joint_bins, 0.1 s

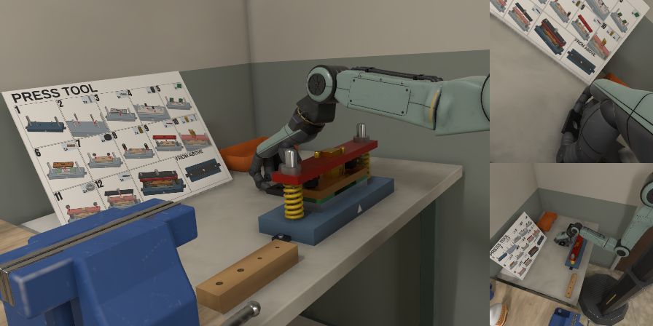R joints -38 -5 103 6 -62 -9, 425 314 -2, -1 0 -100, 69 72 0, 27, tips 22 24 130, 23 87 130, 8 53 84, -13 49 74. Torso joints 751. Base. Camera -504 383 306, 97 0 -24, -2 -100 -8

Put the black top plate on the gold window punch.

130 128 130 132 126 126 26 128 128 128 128 128 128 128 128 126 128 129 127 128 128 128 128
